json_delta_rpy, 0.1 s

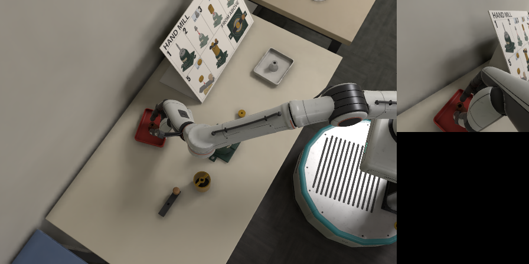R 913 288 843, 58 23 -79, 37 -93 1, 14, tips 21 41 176, 22 91 178, 9 62 94, -14 59 84, -31 57 76. Camera 540 695 2119, 16 -32 -94, -93 -36 -3

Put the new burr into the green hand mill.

{"arm": {"position": {"x": -4.9, "y": -4.7, "z": 12.1}, "rotation": {"roll": 0.0, "pitch": 0.0, "yaw": 0.7}, "grip": 0.15, "little": {"little_x": 0.0, "little_y": 0.5, "little_z": -1.0}}}
